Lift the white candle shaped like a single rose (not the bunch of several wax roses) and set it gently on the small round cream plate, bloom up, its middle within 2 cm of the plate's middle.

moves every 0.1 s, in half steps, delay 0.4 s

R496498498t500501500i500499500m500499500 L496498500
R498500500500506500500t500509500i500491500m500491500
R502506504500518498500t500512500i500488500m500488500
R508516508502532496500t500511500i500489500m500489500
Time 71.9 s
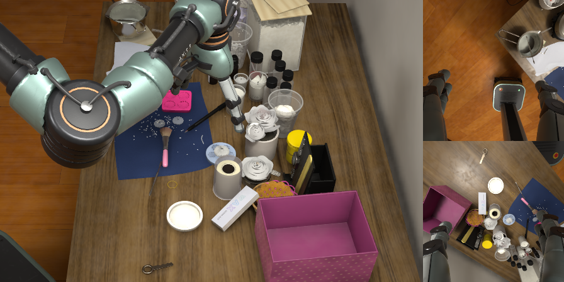C546 R506720483500600500427500568126t500425646i512574647m488574647e462668417 L417721649500600500573500431126t500575645i512426647m488426647e363678592

R512524511504544496500t500508499i500490499m500490499
R515530515504556496500t500507500i500489500m500489500
R519534517504562496500t500506500i500489500m500489500
R521536517504566498500t500506500i500489500m500489500
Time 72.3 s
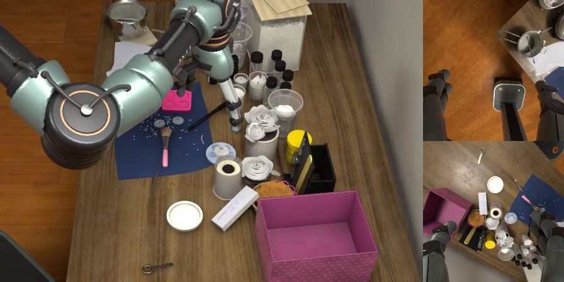C546 R507723484501600501437500577109t500436646i512562647m488562647e461672419 L417721649500600500573500431126t500575645i512426647m488426647e363678593

R521536517504568498500t500507500i500496500m500496500
R519536519506568496500t500507500i500496500m500496500
R519536519506568496500t500503500i500499500m500499500
R519534517506566498500t500505501i500492500m500492500
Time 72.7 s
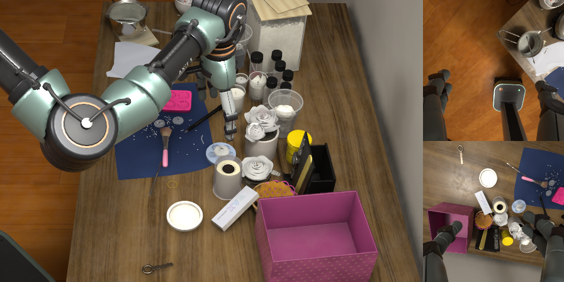C546 R513731488503600503483498599087t500445646i512549647m488549647e458682426 L417721649500600500573500431126t500575645i512426647m488426647e363678593

R519536519508568498500t500501500i500499500m500499500
R519536519508568498500t500502500i500499500m500499500
R521536519508566498500t500514498i500492499m500492499
R521536517508566500500t500502500i500501500m500501500
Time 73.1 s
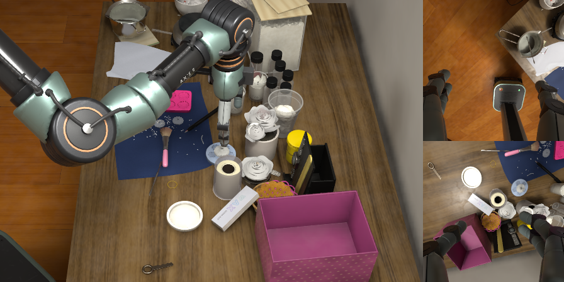C546 R518740492506600505534493594078t500450646i512545647m488545647e456690434 L417721649500600500573500431126t500575645i512426647m488426647e363678592

R521536517508568500500i500502500m500502500
R521536517508568500500t500495500
R519536519508568500500
R519536519510568500500
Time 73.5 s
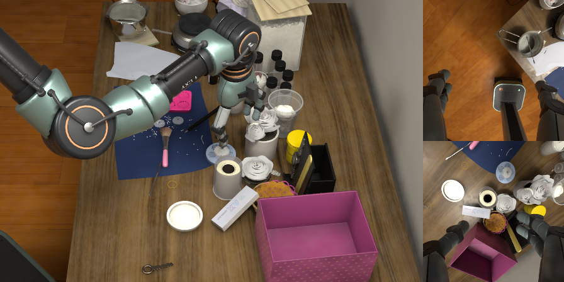C546 R522747496509599507571489570066t500458645i512541646m488541646e455694442 L417721649500600500573500431126t500575645i512426647m488426647e363678592

R519534517510566502500
R519534517510564502500
R517530517508556500500
R513522513506544500500
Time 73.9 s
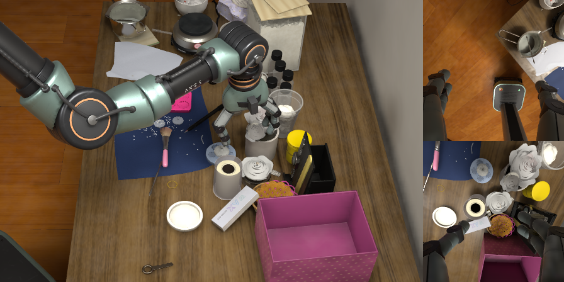C546 R528756500511599508596487525075t500453646i512545647m488545647e455696450 L417721649500600500573500431126t500575645i512426647m488426647e363678592

R510514506504532500500
R504506504504518500500
R498502502502508500500
hold
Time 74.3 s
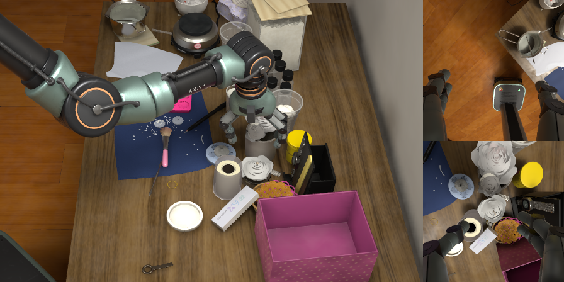C546 R532763503513599509597489480075t500453645i512545647m488545647e456696458 L417721649500600500573500431126t500575645i512426647m488426647e363678592

hold
R498496498
hold
hold
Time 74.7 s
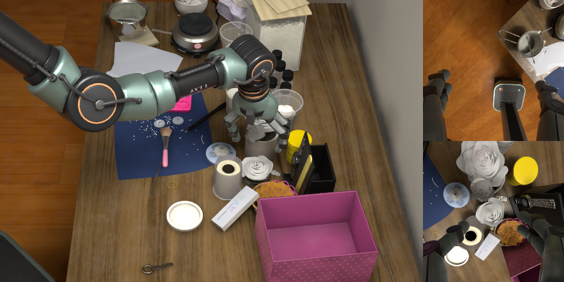C546 R533764504513599509596490474075t500453645i512545647m488545647e456696459 L417721649500600500573500431126t500575645i512426647m488426647e363679592

R496494498
hold
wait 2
R496512500
R496528502
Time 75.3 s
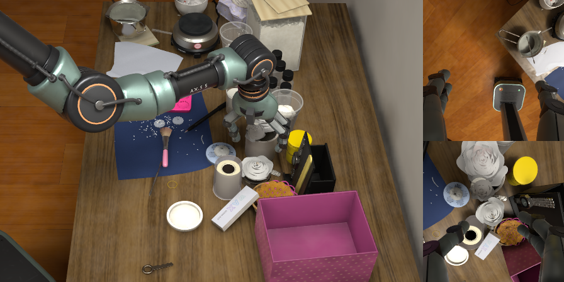C546 R533764504513599509596490474075t500453645i512545647m488545647e456696459 L417721649500600500573500431126t500575645i512426647m488426647e363678592

R496542502
R498552502
R498556502
R496554500
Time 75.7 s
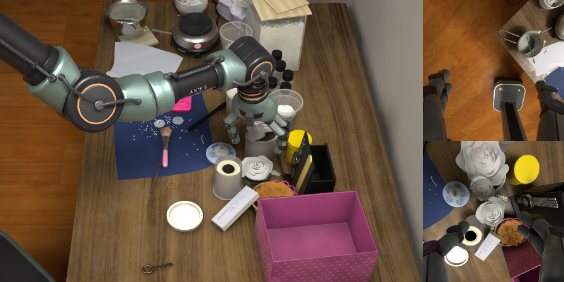C546 R532767504513599509596490474075t500453645i512546647m488546647e456697460 L417721649500600500573500431126t500575645i512426647m488426647e363678592

R496542500
R498528500
R498520498
R496518500
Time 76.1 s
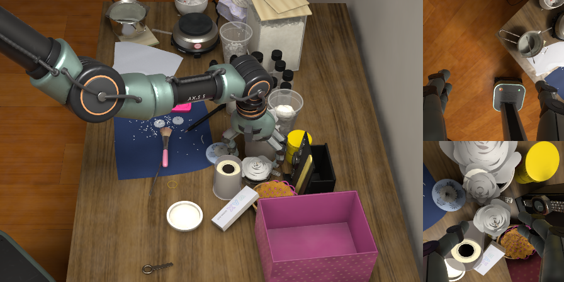C546 R533780504513599509596490474075t500453645i512546647m488546647e456696466 L417721649500600500573500431126t500575645i512426647m488426647e363678592

L498498498
hold
R496496498
hold
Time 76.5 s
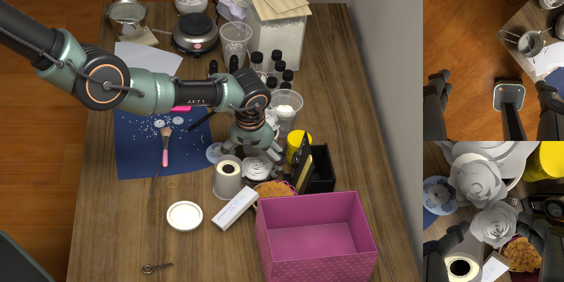C546 R532786504513599509596490474075t500453645i512546647m488546647e458694471 L417721649500600500573500431126t500575645i512426647m488426647e363679592

hold
hold
hold
R496496500
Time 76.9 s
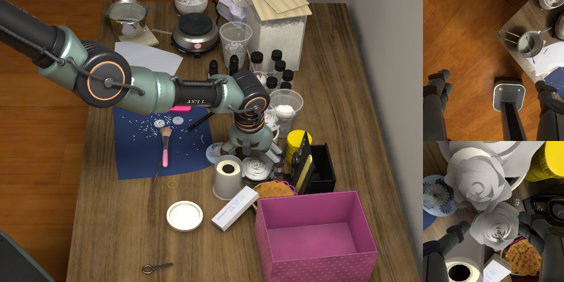C546 R532786504513599509596490474075t500453645i512546647m488546647e458694471 L417721649500600500573500431126t500575645i512426647m488426647e363678592

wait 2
Rt500505500i500495500m500495500
hold
Rt500505500
Rt500505500i500501500m500495500
Rt500505500i500501500m500495500
Rt500499500m500495500
Rt500498500m500495500
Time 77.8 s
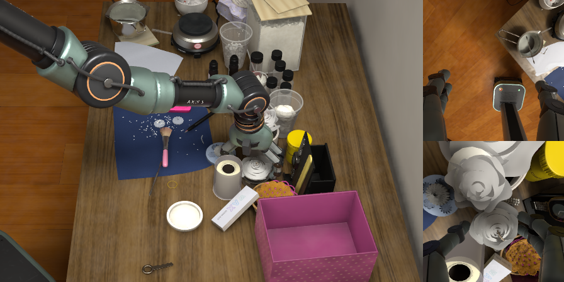C546 R532786504513599509596490474068t500457645i512543647m488542647e458694471 L417721649500600500573500431126t500575645i512426647m488426647e363678592

Rt500503500i500498500m500498500
Rt500509499i500495499m500498499
hold
Ri500496500m500496499
Ri500495500m500495500
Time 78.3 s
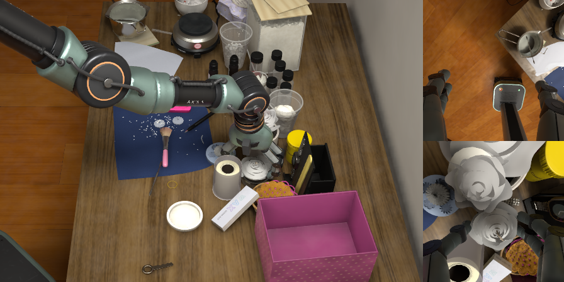C546 R532786504513599509596490474065t500458646i512543647m488537647e458694471 L417721649500600500573500431126t500575645i512426647m488426647e363678592

Rt500505500m500494500
hold
hold
R498482498
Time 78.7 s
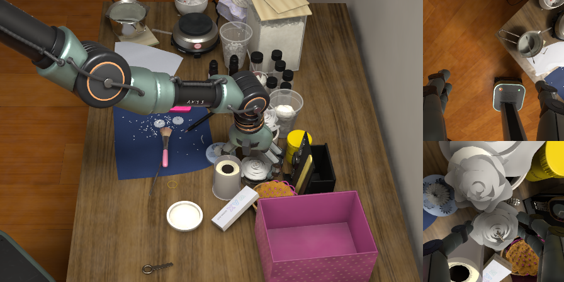C546 R532786504513599509596490474062t500462645i512543646m488538646e458694471 L417721649500600500573500431126t500575645i512426647m488426647e363678592

R498468498
R500460496
R502456496
R504446494t500506499i500495500
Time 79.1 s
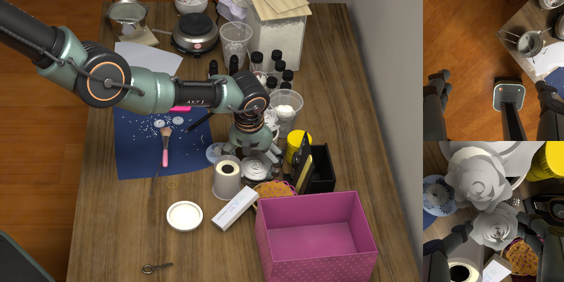C546 R532786504513599509596490474062t500461646i512542647m488538647e458694470 L417721649500600500573500431126t500575645i512426647m488426647e363678592

R502432494
R492418490500506500500
R479416483500512500500m500495499
R459444472502522502500
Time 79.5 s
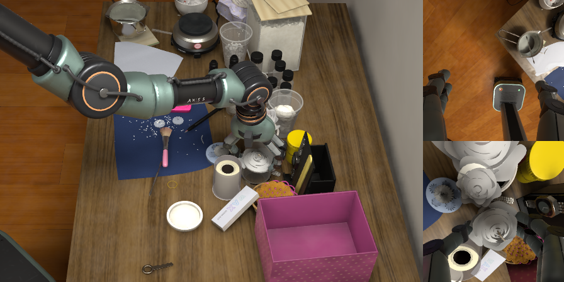C546 R533778504513599509596489474060t500462646i512542647m488537647e457696464 L417721649500600500573500431126t500575645i512426647m488426647e363678592

R444472464504532502500
R438492461504536502500
R436498459502536502500
R438504459502534502500
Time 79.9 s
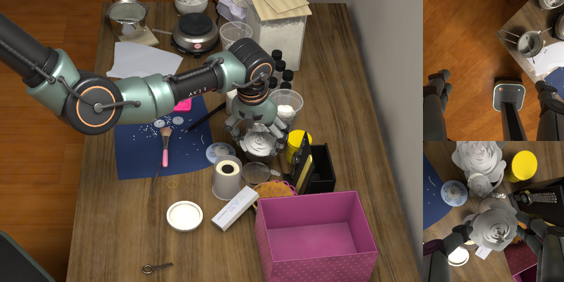C546 R531762501514599508594489468059t500463645i512542647m488537647e454697451 L417721649500600500573500431126t500575645i512426647m488426647e363678592

R438508459504536500500
R438514457504536500500
R440520459502534502500
R440532457502536502500
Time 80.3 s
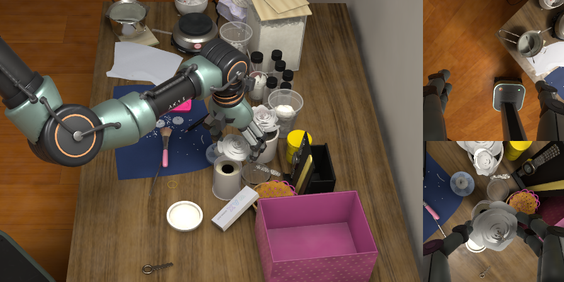C546 R516761491515599506581492442059t500463645i512542647m488537647e447698435 L417721649500600500573500431126t500575645i512426647m488426647e363678592

R444544462502534500500
R455554470502526500500
R469556481502516500500
R484546489502508500500
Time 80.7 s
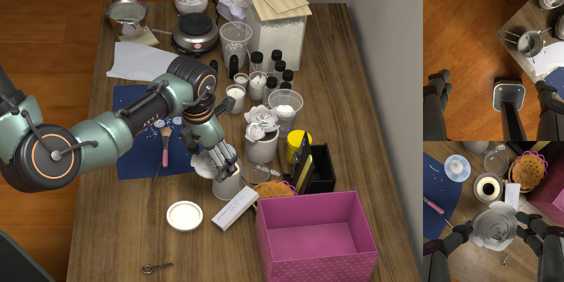C546 R503766482516599504562493422059t500463645i512542647m488537647e440695421 L417721649500600500573500431126t500575645i512426647m488426647e363678592

R492534496
R496516500
R498502500
hold
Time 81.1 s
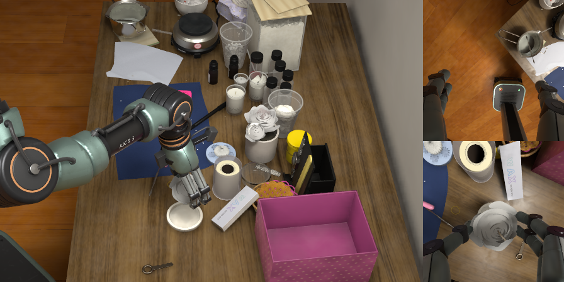C546 R496776477516599503551494414059t500463645i512542647m488537647e433698420 L417721649500600500573500431126t500575645i512426647m488426647e363678592

hold
hold
hold
R500498500
